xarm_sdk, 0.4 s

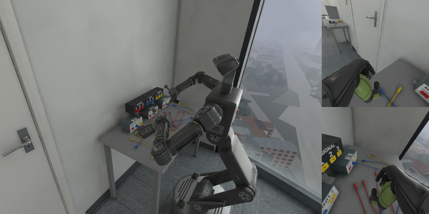R 510 -284 911, 39 -9 -92, -22 -98 0, 11, tips 17 29 106, 18 66 107, 6 44 74, -10 40 66, -22 39 60. L 477 265 899, 61 -22 -76, -35 -94 0, 11, tips 18 -28 107, 18 -66 108, 7 -43 74, -10 -40 66, -21 -39 60. Base. Camera -105 1019 1609, 43 -77 -46, -86 -51 5
right.set_servo_cartesian([509.9, -284.0, 910.7, 180.0, -23.7, -12.8])
right.set_gripper_position(98)
right.move_thumb(17.4, 28.6, 106.4)
right.move_index(17.8, 65.7, 107.5)
right.move_middle(6.4, 43.7, 74.1)
right.move_ring(-9.8, 40.4, 66.1)
right.move_little(-21.5, 39.0, 59.8)
left.set_servo_cartesian([477.4, 264.9, 899.2, -179.7, -40.2, -20.4])
left.set_gripper_position(100)
left.move_thumb(17.6, -28.2, 106.6)
left.move_index(17.5, -65.7, 107.7)
left.move_middle(6.7, -43.3, 73.7)
left.move_ring(-9.6, -40.0, 65.7)
left.move_little(-21.3, -38.8, 59.6)
base.move(0.0, 0.0, 0.0)

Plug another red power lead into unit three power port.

right.set_servo_cartesian([524.0, -302.2, 910.2, 180.1, -23.8, -29.3])
right.set_gripper_position(99)
right.move_thumb(17.6, 28.3, 106.1)
right.move_index(17.8, 65.8, 107.6)
right.move_middle(6.4, 43.7, 74.2)
right.move_little(-21.3, 39.0, 59.9)
left.set_servo_cartesian([477.3, 264.8, 899.3, -179.7, -40.3, -20.4])
left.set_gripper_position(101)
left.move_thumb(17.6, -28.0, 106.6)
left.move_index(17.5, -65.2, 107.2)
left.move_middle(6.6, -43.3, 73.8)
left.move_ring(-9.6, -40.2, 65.4)
left.move_little(-20.6, -38.8, 58.9)
base.move(0.1, -0.1, 0.0)
